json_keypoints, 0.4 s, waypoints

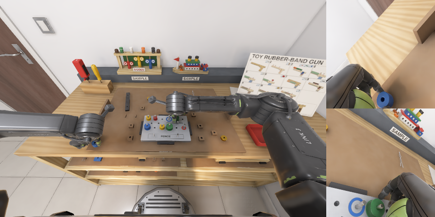R 473 -69 42, 0 -2 -100, 93 -37 1, 25, tips 16 19 124, 15 74 126, 6 44 71, -10 40 62, -22 40 56. L 333 312 29, 0 1 -100, -29 -96 -1, 13, tips 15 -27 124, 15 -64 125, 6 -45 63, -10 -43 56, -22 -41 51. Base. Head 0 46. Camera 103 2 492, 69 0 -72, 0 -100 0
{"right": {"points": [472.3, -66.6, 162.3, 451.7, -60.9, 42.1, 493.4, -77.5, 42.5], "thumb": [15.9, 19.2, 124.1], "index": [15.3, 73.8, 125.7], "middle": [6.3, 44.3, 70.8], "ring": [-9.8, 40.4, 62.3], "little": [-21.7, 39.5, 56.4]}, "left": {"points": [332.6, 311.2, 149.2, 327.9, 296.4, 29.1, 337.4, 327.5, 29.3], "thumb": [15.0, -27.0, 123.9], "index": [15.1, -64.3, 125.1], "middle": [6.4, -44.8, 63.0], "ring": [-10.0, -42.6, 56.1], "little": [-21.9, -41.5, 51.0]}, "base": [0.0, 0.0, 0.000], "head": [0.002, 0.802]}

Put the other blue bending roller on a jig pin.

{"right": {"points": [472.4, -66.6, 184.0, 452.1, -61.0, 63.8, 493.1, -77.3, 64.2], "thumb": [15.8, 18.8, 124.1], "index": [15.1, 73.6, 125.7], "middle": [6.3, 43.8, 73.7], "ring": [-9.8, 40.3, 65.3], "little": [-21.5, 39.5, 58.0]}, "left": {"points": [338.5, 296.7, 185.9, 334.5, 288.5, 65.8, 342.9, 306.7, 65.9], "thumb": [19.6, -59.6, 110.9], "index": [21.0, -33.7, 111.3], "ring": [-10.5, -42.1, 56.5], "little": [-21.4, -41.6, 51.7]}, "base": [0.0, 0.1, 0.000]}
